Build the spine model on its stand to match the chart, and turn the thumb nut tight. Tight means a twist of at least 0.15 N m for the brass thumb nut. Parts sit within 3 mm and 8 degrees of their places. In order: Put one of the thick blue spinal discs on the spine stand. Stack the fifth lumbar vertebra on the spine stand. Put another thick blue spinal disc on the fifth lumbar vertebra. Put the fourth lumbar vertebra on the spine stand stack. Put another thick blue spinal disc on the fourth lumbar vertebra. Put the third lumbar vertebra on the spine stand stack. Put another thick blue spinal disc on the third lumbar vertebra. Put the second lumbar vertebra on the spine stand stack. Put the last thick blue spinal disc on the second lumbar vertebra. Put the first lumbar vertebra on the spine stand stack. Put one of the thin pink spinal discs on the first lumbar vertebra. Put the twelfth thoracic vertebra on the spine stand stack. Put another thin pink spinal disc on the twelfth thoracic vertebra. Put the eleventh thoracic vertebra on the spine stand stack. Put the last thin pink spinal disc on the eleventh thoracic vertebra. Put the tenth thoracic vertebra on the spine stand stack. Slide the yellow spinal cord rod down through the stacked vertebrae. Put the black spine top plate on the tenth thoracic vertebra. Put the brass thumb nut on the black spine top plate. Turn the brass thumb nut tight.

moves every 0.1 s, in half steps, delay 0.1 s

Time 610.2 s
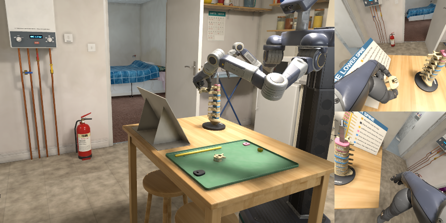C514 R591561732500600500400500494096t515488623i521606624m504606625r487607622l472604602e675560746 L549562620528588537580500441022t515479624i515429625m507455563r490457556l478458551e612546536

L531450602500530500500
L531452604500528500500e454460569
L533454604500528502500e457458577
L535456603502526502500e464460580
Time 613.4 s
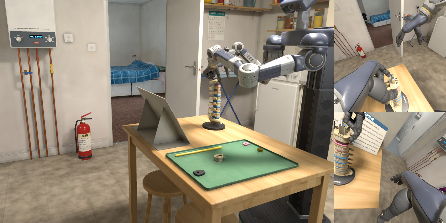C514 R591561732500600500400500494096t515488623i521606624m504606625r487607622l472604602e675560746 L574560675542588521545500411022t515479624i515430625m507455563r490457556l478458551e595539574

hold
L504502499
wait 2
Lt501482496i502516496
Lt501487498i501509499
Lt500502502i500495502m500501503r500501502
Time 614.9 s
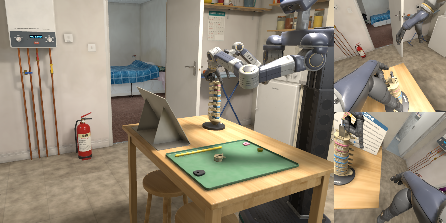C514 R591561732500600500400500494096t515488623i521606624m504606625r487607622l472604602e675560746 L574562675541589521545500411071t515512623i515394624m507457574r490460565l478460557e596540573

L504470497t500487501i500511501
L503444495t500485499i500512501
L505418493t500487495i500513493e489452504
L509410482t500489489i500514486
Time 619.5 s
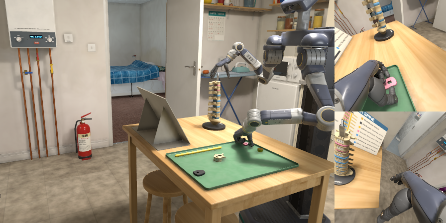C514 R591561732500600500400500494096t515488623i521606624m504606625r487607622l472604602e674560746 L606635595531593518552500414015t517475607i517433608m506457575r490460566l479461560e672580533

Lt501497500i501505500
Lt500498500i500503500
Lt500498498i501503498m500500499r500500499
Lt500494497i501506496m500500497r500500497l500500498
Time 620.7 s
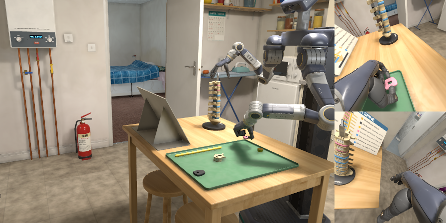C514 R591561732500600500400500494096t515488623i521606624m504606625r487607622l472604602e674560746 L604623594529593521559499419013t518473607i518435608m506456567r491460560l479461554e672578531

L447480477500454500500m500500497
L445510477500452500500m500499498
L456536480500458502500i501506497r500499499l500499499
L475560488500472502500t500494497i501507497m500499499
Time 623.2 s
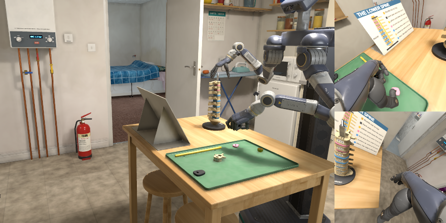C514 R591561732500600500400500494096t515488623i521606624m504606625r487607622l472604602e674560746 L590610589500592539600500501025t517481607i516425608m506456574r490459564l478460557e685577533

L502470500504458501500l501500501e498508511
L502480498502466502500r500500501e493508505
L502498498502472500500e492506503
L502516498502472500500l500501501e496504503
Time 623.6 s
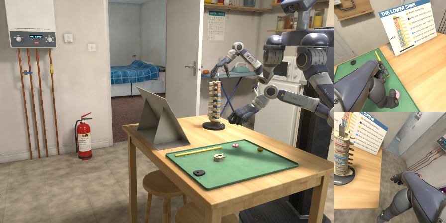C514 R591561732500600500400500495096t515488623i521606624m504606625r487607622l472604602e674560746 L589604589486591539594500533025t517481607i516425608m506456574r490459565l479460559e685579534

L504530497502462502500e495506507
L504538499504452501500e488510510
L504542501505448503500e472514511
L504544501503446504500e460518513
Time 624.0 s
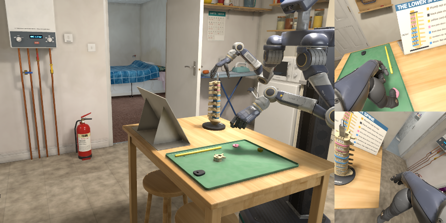C514 R591561732500600500400500494096t515488623i521606624m504606625r487607622l472604602e674560746 L589610588475590535581499558025t517481607i516425608m506456574r490459566l479461560e683580536

L504546499503450504500e457520518
L502544502503456504500e461518521
L502538502500468502500e466512516
L504530499500482502500e475506507
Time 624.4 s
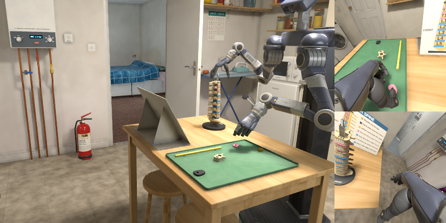C514 R591561732500600500400500494096t515488623i521606624m504606625r487607622l472604602e674560746 L589620588461589525554500584025t517481607i516425608m506456574r490459566l479461560e675584539

L504516497500492500500e488502500
L502504498
hold
hold
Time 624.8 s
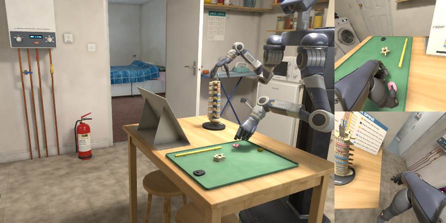C514 R591561732500600500400500494096t515488623i521606624m504606625r487607622l472604602e674560746 L589624588459589521546500589025t517481607i516425608m506456574r490459566l479461560e671584540

L502518500502498500500t499504501i499496501e490496492
L502536498e481492485
L502542498500498502500e486494490
L502538498500498502500i500499500
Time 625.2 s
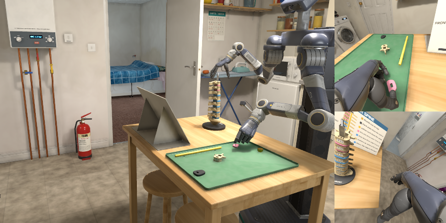C514 R591561732500600500400500494096t515488623i521606624m504606625r487607622l472604602e674560746 L589629588459588521545500589030t516484608i516422609m506456574r490459566l479461560e669584539

L504526499
L504516499
L502508500
hold
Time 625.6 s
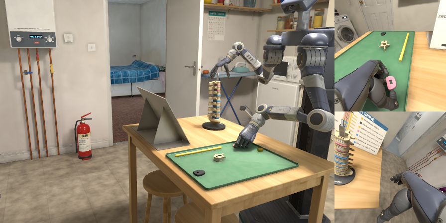C514 R591561732500600500400500494096t515488623i521606624m504606625r487607622l472604602e674560746 L589635588458588521545500589031t516485608i516421609m506456574r490459566l479461560e668583538

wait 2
Lt501497499i501504499
Lt501496499
hold
Lt500495499i500505500
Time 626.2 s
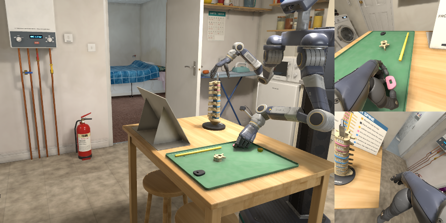C514 R591561732500600500400500494096t515488623i521606624m504606625r487607622l472604602e674560746 L589635588458588521545500589028t516483607i516424608m506456574r490459566l479461560e668584539

Li500505500
Lt500497500i500505500
Lt500502500i500501500
Lt500499499i500503498m500500499r500500499l500500499
L502496500t500498499m500500497r500500497l500500498
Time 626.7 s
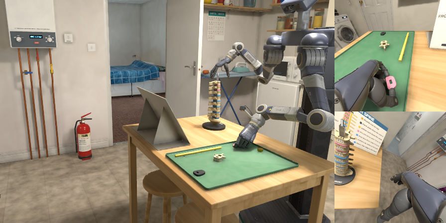C514 R591561732500600500400500494096t515488623i521606624m504606625r487607622l472604602e674560746 L589635588458588521545500589022t516479607i517429608m506456574r490459566l479461560e668584539

L502478500t500496499i500504499l501500497
L500456502500502500500t500496499m500500497r500500497
L496432511500510500500t500495499i501506499m500500497r500500497l501499497
L492412522500522500500t500496499m500500497
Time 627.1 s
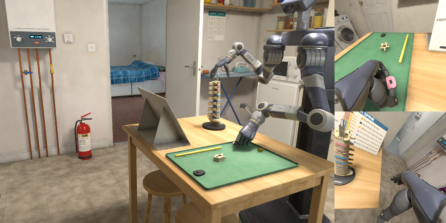C514 R591561732500600500400500494096t515488623i521606624m504606625r487607622l472604602e674560746 L589630588458588522545500589022t516479606i517429608m506456571r490459563l479461557e668583538

L486404535500536500500m500500497r500500497l500500498
L480404548500546500500i501505498m500500497r500500497l500500498
L477408555500552502500m500500497l500500498
L476416559500554502500m500500497r499499498l500499498
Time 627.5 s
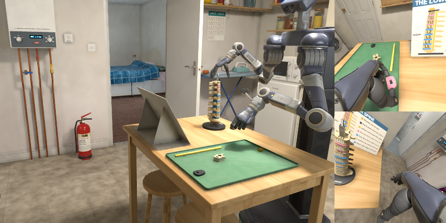C514 R591561732500600500400500494096t515488623i521606624m504606625r487607622l472604602e674560746 L586609597465588531566499575022t516479607i517429608m507456567r491460560l479460554e665583538

L477424561500556502500t501494498i501507498m500500497r499499498
L476432559500556500500m500499498l500499499
L476436557500554500500t500492497i501509497m500499498r500499498l500499499e423484500
L476438559500554502500t500491497l500499499e408464486
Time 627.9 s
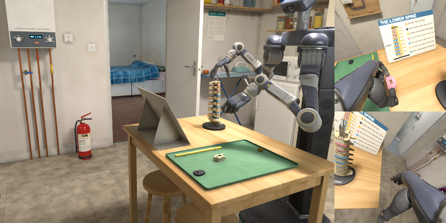C514 R591561732500600500400500494096t515488623i521606624m504606625r487607622l472604602e674560746 L581592611482588543591499541022t517479607i517429608m507456564r490459557l479459552e655584542

L477438561502556502500t500490497i502511496r500499499e403450483
L479438561502556502500r500499499e406442487
L479440563502554502500
L479442565502554500500
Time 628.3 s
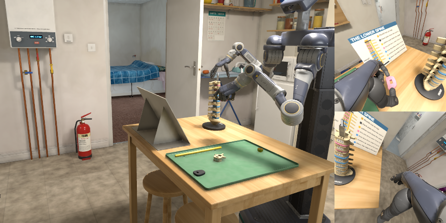C514 R591561732500600500400500494096t515488623i521606624m504606625r487607622l472604602e674560746 L576579625501588547600500499022t517479607i517429608m507455563r490458556l478458551e633574539

L479444565502554500500
L478444567502554500500
L478442571500556500500
L479440577500556502500
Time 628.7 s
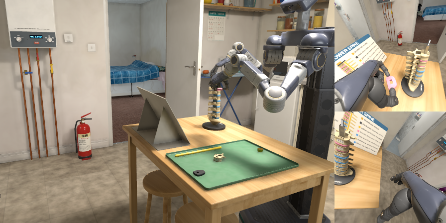C514 R591561732500600500400500494096t515488623i521606624m504606625r487607622l472604602e675560746 L572566640520588542591499458022t517479607i518429608m507455563r490457556l478458551e614560544

L482440582502554502500
L486438588502552500500e441430590
L493442587502546500500e452430594
L500450577502538502500
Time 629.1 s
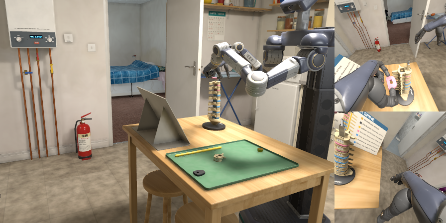C514 R591561732500600500400500494096t515488623i521606624m504606625r487607622l472604602e675560746 L568553658536588530565500424022t517479607i518429608m507455563r490457556l478458551e599544561

L508468555502526502500
L514484534500516500500
L511496514t500492497i501509496
Lt499495498i500506498
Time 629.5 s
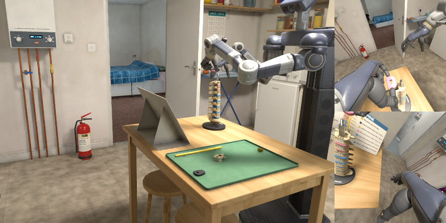C514 R591561733500600500400500495096t515488623i521606624m504606625r487607622l472604602e675560746 L569545672542588522546500411022t517479607i518429608m507455563r490457556l478458551e594535576

Lt499496498i500505498
hold
Lt500496498m500500501
Lr500500501
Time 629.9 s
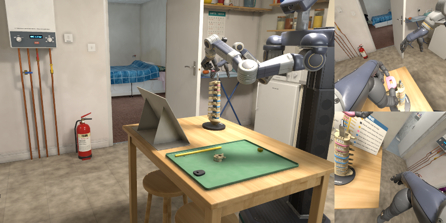C514 R591561732500600500400500494096t515488623i521606624m504606625r487607622l472604602e675560746 L570545672542588522546500411022t517479607i517429608m507455563r490457556l478458551e594535577

L511498502502500502500
L522500508504500501500
L528502511504498501500
L528502511504498501500
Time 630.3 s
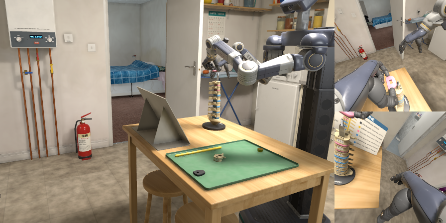C514 R591561732500600500400500494096t515488623i521606624m504606625r487607622l472604602e675560746 L572545674541588524547502411022t517479607i517429608m506455564r490457557l478458551e594536577

L522502508504500501500
L513500504502500502500
L506502501
L504508499
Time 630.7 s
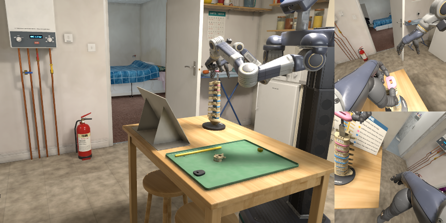C514 R591561732500600500400500494096t515488623i521606624m504606625r487607622l472604602e675560746 L576546676540588526547504412022t517479607i517429608m506455564r490457557l478458551e595539576

L504514499
L504518497
L502520498
L502524498
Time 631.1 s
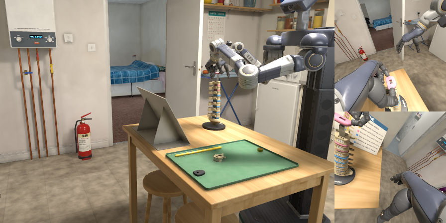C514 R591561732500600500400500494096t515488623i521606624m504606625r487607622l472604602e675560746 L576549676540588526547504412022t517479607i517429608m506455564r490457557l478458551e596541576

L502528498e505512493
L502528498
L502528498
L502528500
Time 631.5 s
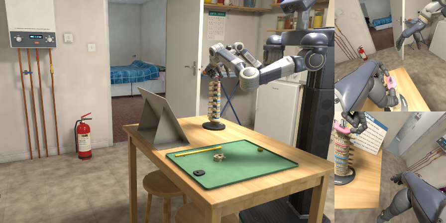C514 R591561732500600500400500494096t515488623i521606624m504606625r487607622l472604602e675560746 L576556676540588526547504412022t517479607i517429608m506455564r490457557l478458551e597544575

L502522500
L502516498i501506498
L502508498t499496499
hold
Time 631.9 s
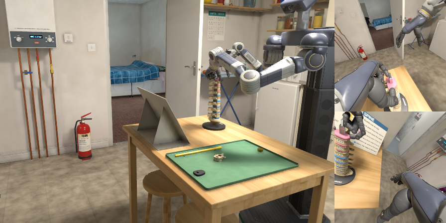C514 R591561732500600500400500494096t515488623i521606624m504606625r487607622l472604602e675560746 L576560676540588526547504412022t517479607i517429608m506455564r490457557l478458551e598547574

Lt499495498r500500499
Lt499494498i501507498m500500499
L504502499t499493497i501508497
Lt500494499i501507500
Lt501498507i499499510m500500502
Lt499509515i497481517m500501505r500501502l500500501
Lt499525517i497470515m500500506r500502506
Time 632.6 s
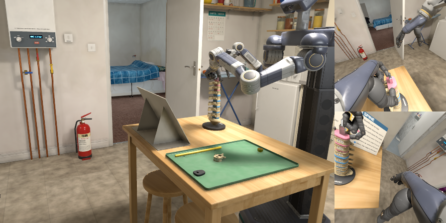C514 R591561732500600500400500494096t515488623i521606624m504606625r487607622l472604602e675560746 L576560676540588526547505412022t517479608i517429610m507455563r490458556l478458551e598547574

Lt498529510i500473506m500500506l500501504
Lt501523502m500500506l500502505
Lt499511498i501493498m500501505r500500502
Lt499505499m500501504r500500502
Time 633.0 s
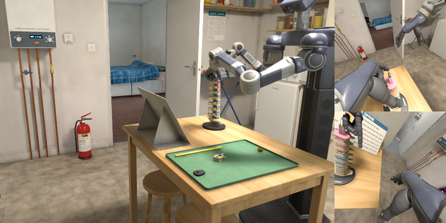C514 R591561733500600500400500494096t515488623i521606624m504606625r487607622l472604602e675560746 L576561676540588526547504412065t516507624i515398625m507456571r490460562l478460555e598547574

Lt499503499r500500502l501500502
L502496498t500493501i500507502r500500503l501501503
L499480496t500484501i500518502
L494460491t500485501
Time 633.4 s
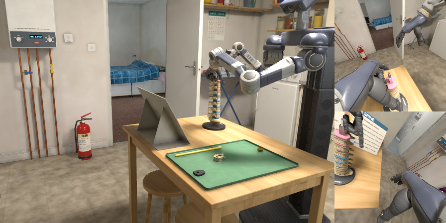C514 R591561732500600500400500494096t515488623i521606624m504606625r487607622l472604602e675560746 L576560676540588526547504412065t515508624i515398625m506457574r490460565l479461559e598547574

L482458477500498500500t500488500i500511500
L468466459500494500500t500488500i500509500
L463486433500480500500t500495500i500502500e505498448
L463506411500460500500t500491500i500508500m500500498r500500499l500499499e518518419
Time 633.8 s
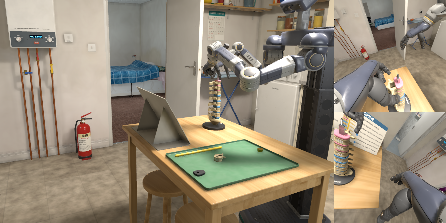C514 R591561733500600500400500494096t515488623i521606624m504606625r487607622l472604602e675560746 L570552670539588527551504414039t515490624i515416626m506457574r490460566l479461560e597543573

L470522404500448500500t500497500i500504500m499500500r500500501l500499500e532534409
L479528406500446500500e540538418
L484530413500446500500t500496499i500505499r499500500e546538427
L487530419500444500500t499500500i500501500e546536441
